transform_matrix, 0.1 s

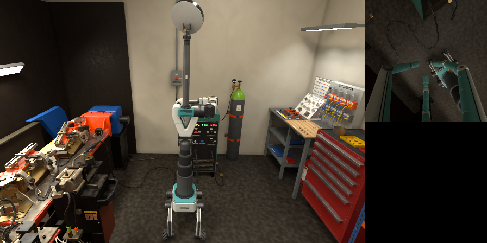R 454 58 911, 0 1 -100, -88 -47 0, 40, tips 0 -27 200, 23 13 200, -23 13 200. Base. Camera -1696 13 1830, 93 0 -36, 1 -100 0
matrix: 0.471 -0.882 -0.001 0.454 -0.882 -0.471 0.008 0.058 -0.008 -0.002 -1.000 0.911; gripper: 0.040; thumb: 0.000 -0.027 0.200; index: 0.023 0.013 0.200; middle: -0.023 0.013 0.200
base: 0.000 0.000 0.000

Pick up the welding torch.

matrix: 0.471 -0.882 -0.002 0.454 -0.882 -0.471 0.008 0.059 -0.008 -0.002 -1.000 0.911; thumb: 0.000 -0.028 0.200; middle: -0.023 0.014 0.199
base: 0.005 0.014 0.039
